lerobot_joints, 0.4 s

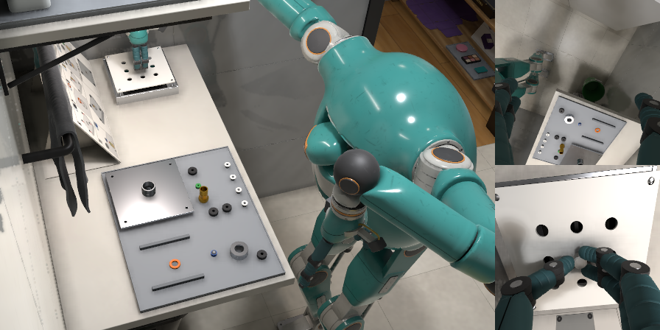R joints 56 99 -61 73 -72 76 86, 394 -631 60, 0 3 -100, 14 99 3, 5, tips 0 -12 145, 12 9 146, -12 11 146. L joints 112 96 -64 115 -58 110 66, 339 320 319, -1 0 -100, 96 26 -1, 126, tips 0 75 145, 12 -74 147, -12 -74 147. Torso joints 468. Base. Camera 849 885 1350, -33 -59 -74, -90 42 6
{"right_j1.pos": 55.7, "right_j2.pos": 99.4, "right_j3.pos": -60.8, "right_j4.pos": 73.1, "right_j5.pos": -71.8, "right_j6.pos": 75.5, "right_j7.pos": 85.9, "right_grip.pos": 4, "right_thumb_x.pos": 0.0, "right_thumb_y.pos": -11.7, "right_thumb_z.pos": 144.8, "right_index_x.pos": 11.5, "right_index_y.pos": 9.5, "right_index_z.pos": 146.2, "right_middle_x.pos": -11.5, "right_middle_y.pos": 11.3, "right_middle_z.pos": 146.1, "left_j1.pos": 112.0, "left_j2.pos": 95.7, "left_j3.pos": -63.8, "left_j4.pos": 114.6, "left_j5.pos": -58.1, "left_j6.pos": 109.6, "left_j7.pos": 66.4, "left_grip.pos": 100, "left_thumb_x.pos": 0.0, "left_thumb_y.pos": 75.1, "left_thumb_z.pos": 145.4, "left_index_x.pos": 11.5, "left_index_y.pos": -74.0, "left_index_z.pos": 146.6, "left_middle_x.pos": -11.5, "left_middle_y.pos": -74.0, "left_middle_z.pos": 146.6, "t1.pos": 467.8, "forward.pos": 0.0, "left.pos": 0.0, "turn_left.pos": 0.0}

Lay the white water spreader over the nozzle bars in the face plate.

{"right_j1.pos": 54.9, "right_j2.pos": 98.8, "right_j3.pos": -61.1, "right_j4.pos": 72.9, "right_j5.pos": -71.9, "right_j6.pos": 74.4, "right_j7.pos": 85.8, "right_grip.pos": 0, "right_thumb_x.pos": 0.0, "right_thumb_y.pos": -3.0, "right_thumb_z.pos": 141.1, "right_index_x.pos": 11.5, "right_index_y.pos": 2.5, "right_index_z.pos": 143.6, "right_middle_x.pos": -11.5, "right_middle_y.pos": 4.1, "right_middle_z.pos": 143.4, "left_j1.pos": 112.0, "left_j2.pos": 95.7, "left_j3.pos": -63.8, "left_j4.pos": 114.6, "left_j5.pos": -58.1, "left_j6.pos": 109.6, "left_j7.pos": 66.4, "left_grip.pos": 100, "left_thumb_x.pos": 0.0, "left_thumb_y.pos": 75.1, "left_thumb_z.pos": 145.4, "left_index_x.pos": 11.5, "left_index_y.pos": -74.0, "left_index_z.pos": 146.6, "left_middle_x.pos": -11.5, "left_middle_y.pos": -74.0, "left_middle_z.pos": 146.6, "t1.pos": 467.8, "forward.pos": -0.2, "left.pos": -0.2, "turn_left.pos": 0.0}
